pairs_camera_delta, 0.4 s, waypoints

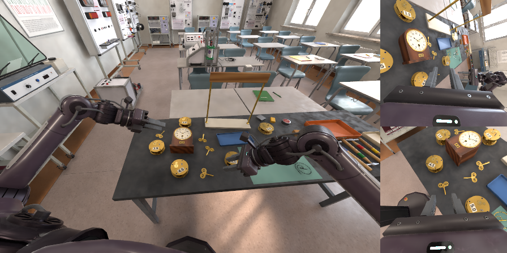R 157 155 522, -54 41 74, 45 -60 66, 38. L -129 0 552, 82 23 52, 57 -37 -73, 30. Base. Camera 628, 0 -73 -68

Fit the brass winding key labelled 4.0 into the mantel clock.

R: position x=-37 y=+63 z=+86 rotation rx=-6.6 ry=+5.8 rz=-18.0 | L: position x=+54 y=+12 z=+9 rotation rx=-21.0 ry=+8.1 rz=+6.3 | base forward=+0 left=+0 turn_left=+0.0
